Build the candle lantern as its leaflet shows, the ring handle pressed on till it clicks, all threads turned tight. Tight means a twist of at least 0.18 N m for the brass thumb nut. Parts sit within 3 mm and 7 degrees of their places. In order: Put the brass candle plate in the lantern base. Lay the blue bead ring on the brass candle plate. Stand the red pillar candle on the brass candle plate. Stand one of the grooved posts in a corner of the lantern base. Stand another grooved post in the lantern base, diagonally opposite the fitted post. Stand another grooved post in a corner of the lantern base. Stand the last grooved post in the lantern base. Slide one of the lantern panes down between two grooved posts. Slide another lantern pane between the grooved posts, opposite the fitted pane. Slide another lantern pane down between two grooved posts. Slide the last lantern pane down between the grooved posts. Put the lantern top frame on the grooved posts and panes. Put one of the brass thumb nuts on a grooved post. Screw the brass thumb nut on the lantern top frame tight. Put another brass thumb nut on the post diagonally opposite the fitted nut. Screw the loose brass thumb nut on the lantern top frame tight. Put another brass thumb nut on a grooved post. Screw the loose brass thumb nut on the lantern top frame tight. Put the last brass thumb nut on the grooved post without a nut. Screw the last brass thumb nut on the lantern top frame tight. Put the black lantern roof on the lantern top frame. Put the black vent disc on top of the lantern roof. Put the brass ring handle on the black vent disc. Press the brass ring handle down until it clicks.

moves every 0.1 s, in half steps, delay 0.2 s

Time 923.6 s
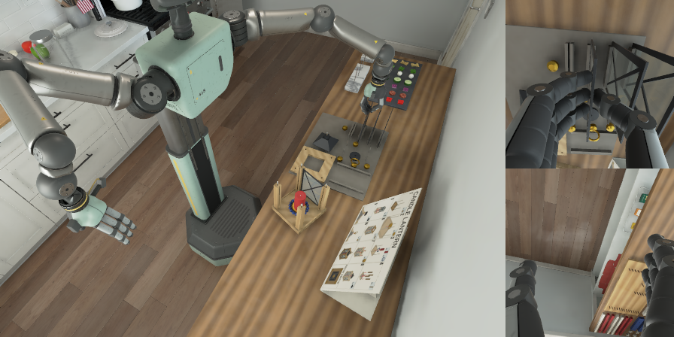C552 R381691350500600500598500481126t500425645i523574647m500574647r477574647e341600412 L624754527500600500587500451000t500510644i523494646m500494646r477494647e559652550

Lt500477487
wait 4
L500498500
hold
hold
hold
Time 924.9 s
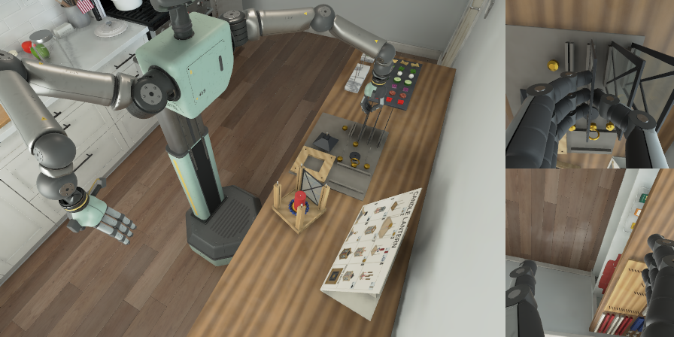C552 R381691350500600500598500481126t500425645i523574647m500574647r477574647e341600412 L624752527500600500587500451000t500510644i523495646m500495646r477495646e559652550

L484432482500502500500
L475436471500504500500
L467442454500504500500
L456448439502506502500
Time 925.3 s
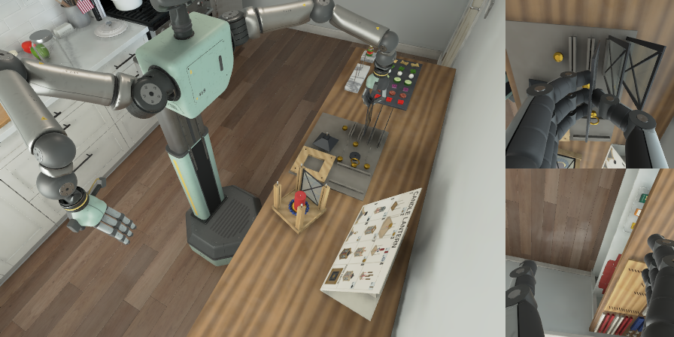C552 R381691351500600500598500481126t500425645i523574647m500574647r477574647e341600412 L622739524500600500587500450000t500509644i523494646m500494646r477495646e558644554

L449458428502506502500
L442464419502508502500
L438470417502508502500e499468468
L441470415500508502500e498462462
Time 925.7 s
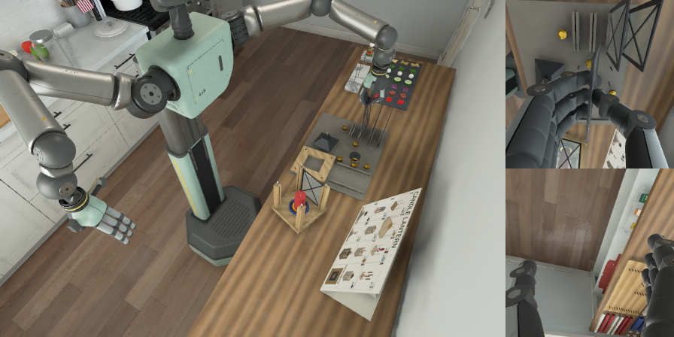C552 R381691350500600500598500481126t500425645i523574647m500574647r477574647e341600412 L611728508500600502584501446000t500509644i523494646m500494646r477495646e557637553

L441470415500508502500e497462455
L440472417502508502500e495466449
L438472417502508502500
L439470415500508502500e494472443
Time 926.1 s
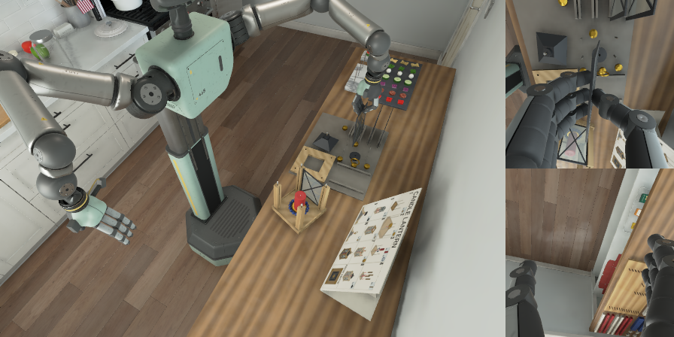C552 R381691350500600500598500481126t500425645i523574647m500574647r477574647e341600412 L600723492499600502581502441000t500509644i523494646m500494646r477495646e557631547

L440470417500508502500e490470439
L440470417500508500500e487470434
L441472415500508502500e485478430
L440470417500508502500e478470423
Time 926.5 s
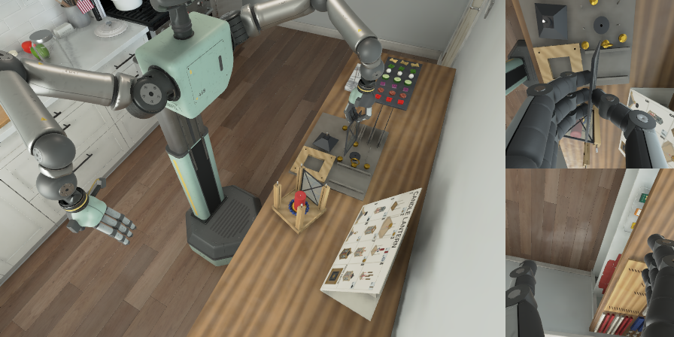C552 R381691350500600500598500481126t500425645i523574647m500574647r477574647e341600412 L587717473498600503577504437000t500509644i523494646m500494646r477495646e555624535

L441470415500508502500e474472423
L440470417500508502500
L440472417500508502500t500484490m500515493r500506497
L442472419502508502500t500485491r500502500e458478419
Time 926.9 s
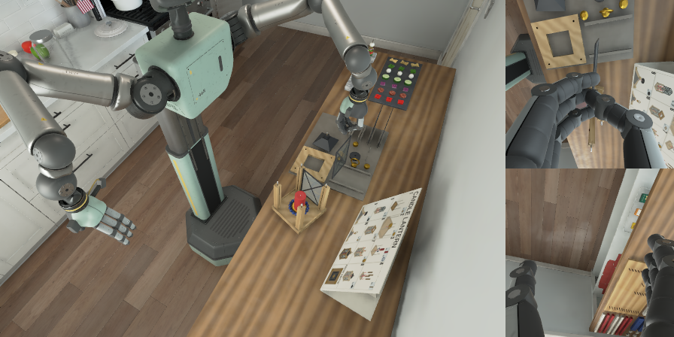C552 R381691350500600500598500481126t500425645i523574647m500574647r477574647e341600412 L574711454497600504573505432000t500502641i523504642m500493647r477505641e551618520

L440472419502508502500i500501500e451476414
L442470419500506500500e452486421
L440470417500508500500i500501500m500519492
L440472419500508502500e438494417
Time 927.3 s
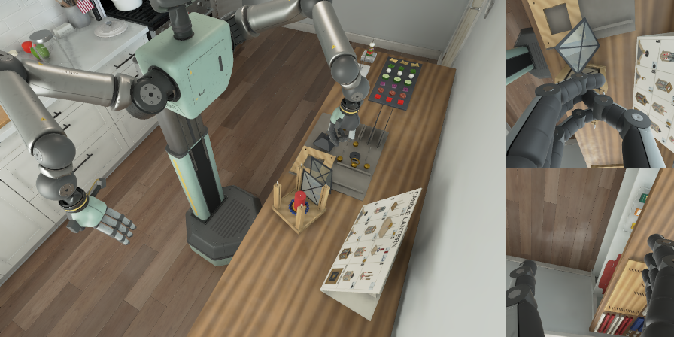C552 R381691350500600500598500481126t500425645i523574647m500574647r477574647e341600412 L560704433496600506569507428000t500500640i523507641m500490648r477508641e540613499

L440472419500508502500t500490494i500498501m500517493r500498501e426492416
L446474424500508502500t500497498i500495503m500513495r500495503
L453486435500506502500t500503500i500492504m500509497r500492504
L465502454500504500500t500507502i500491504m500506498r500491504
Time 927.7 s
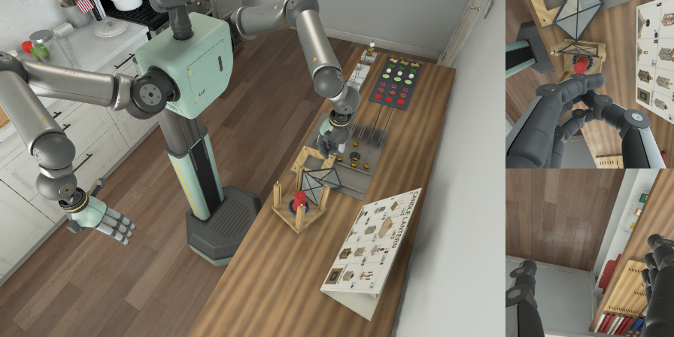C552 R381691350500600500598500481126t500425645i523574647m500574647r477574647e341600412 L549699417496600507565508424000t500500641i523507641m500490648r477508641e530612486

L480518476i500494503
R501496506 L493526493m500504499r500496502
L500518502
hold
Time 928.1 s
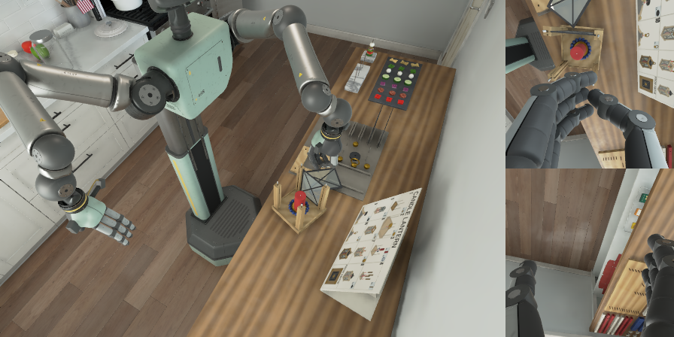C552 R380691350500600500598500481126t500425645i523574647m500574647r477574647e341600412 L543702407495600507563509423000t500507643i523498645m500493647r477498645e520616475

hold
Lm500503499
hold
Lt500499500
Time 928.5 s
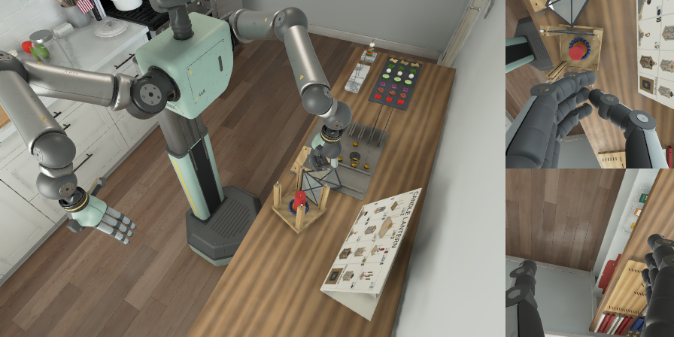C552 R381691350500600500598500481126t500425645i523574647m500574647r477574647e341600412 L543702408495600507563508423000t500508643i523498646m500493648r477498646e520617475

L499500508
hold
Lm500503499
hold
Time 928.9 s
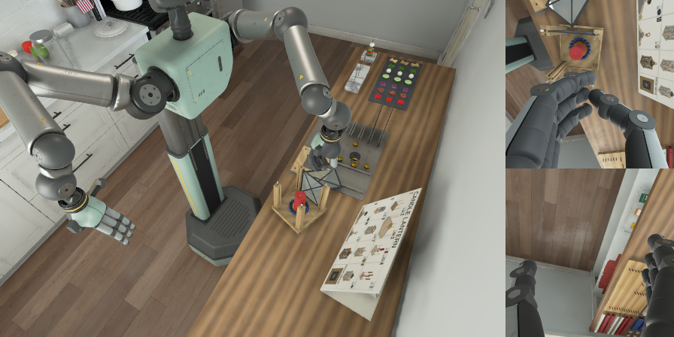C552 R381691350500600500598500481126t500425645i523574647m500574647r477574647e341600412 L543702408496600507563508423000t500508643i523498646m500493648r477498646e521616475

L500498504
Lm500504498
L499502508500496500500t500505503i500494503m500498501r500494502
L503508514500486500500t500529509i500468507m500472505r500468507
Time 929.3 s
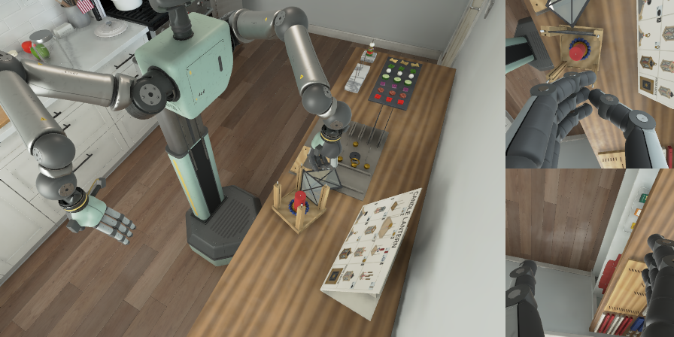C552 R380691350500600500598500481126t500425645i523574647m500574647r477574647e341600412 L543702408496600507563508423000t500508643i523498646m500493648r477498646e521616475

L508516523500472500500t500556506i500441504m500449503r500441504
L511524531500458498500t500560500i500439499m500444500r500440500
L512532537500448496500i500456494m500458495r500456494e543512533
L514536542500440496500t500527493i500477494m500474494r500477494e543512535
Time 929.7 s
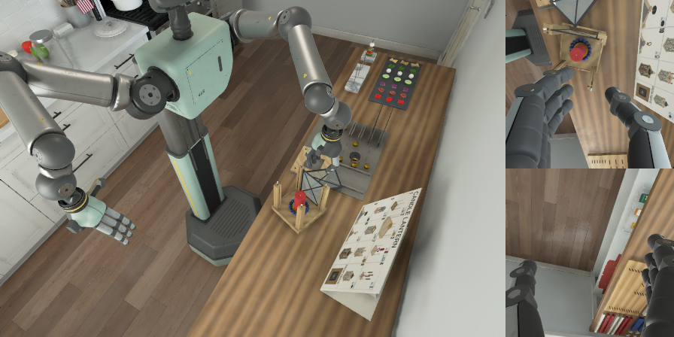C552 R380691350500600500598500481126t500425645i523574647m500574647r477574647e341600412 L544705411495600507574508433060t500539652i523460653m500461653r477460654e524617477

L513538544500436498500e544518537
L513538544500436498500
L513538544502436498500r500498499e537522534
L515538544502434498500e531516533
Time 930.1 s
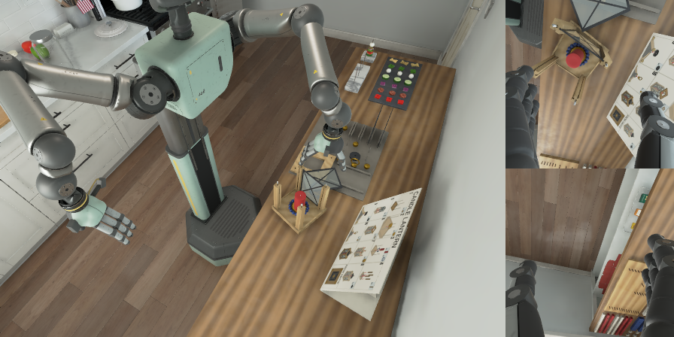C552 R381691350500600500598500481126t500425645i523574647m500574647r477574647e341600412 L547713419495600505596506472126t500573646i523427647m500427647r477427647e534620486

L515538544500434498500
L513538544500434498500
L515540544502436498500
L515538544502436498500
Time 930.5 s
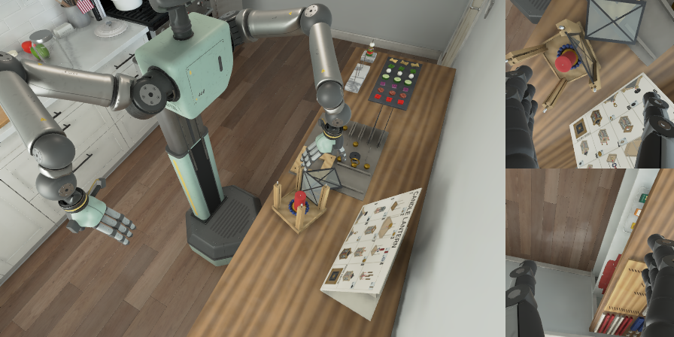C552 R380691350500600500598500481126t500425645i523574647m500574647r477574647e341600412 L550722427495600503598505521126t500576645i523427647m500426647r477426647e542625494

L513538544502434500500
L515540544502434500500
L515540544502436498500
L515538544500436498500e520530538
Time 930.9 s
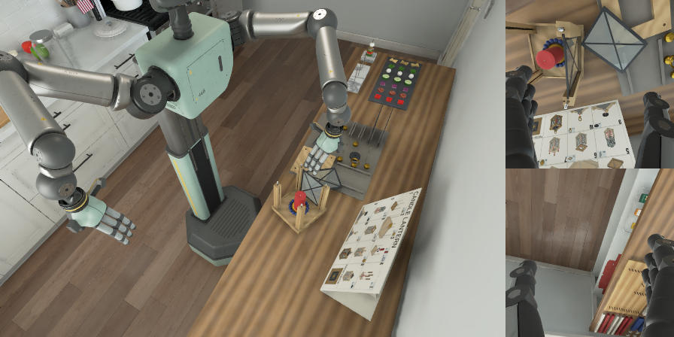C552 R381691350500600500598500481126t500425645i523574647m500574647r477574647e341600412 L554731436494600502577503564126t500576645i523427647m500426647r477426647e550633503

L513540544500436500500e518530538
L515544544502434500500
L514552540502436500500
L514566540502440500500
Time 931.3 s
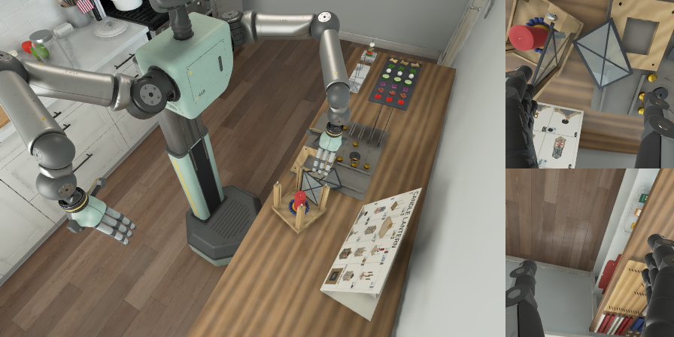C552 R381691350500600500598500481126t500425645i523574647m500574647r477574647e341600412 L557740445494600501538501593126t500576645i523427647m500426647r477426647e554640512

L511580533500450500500
L509588527500462500500
L506584517500478500500
L503578510500488500500e493540491
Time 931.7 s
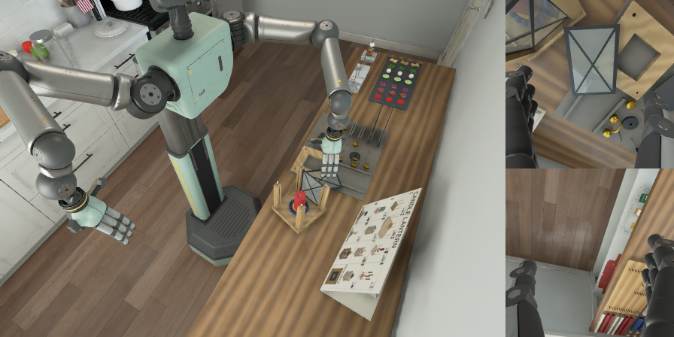C552 R381691350500600500598500481126t500425645i523574647m500574647r477574647e341600412 L560755452494600500497500600126t500576645i523427647m500426647r477426647e557651519

L501564506500494500500
L500548504
L498528504
L500508504
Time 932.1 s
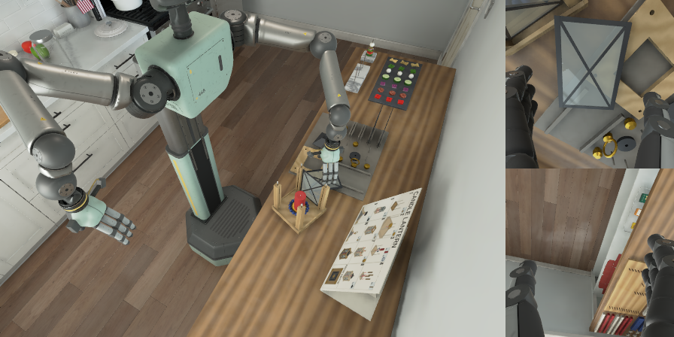C552 R381691350500600500598500481126t500425645i523574647m500574647r477574647e341600412 L561771454493600500488499599126t500576645i523427647m500426647r477426647e556660517

hold
hold
hold
hold
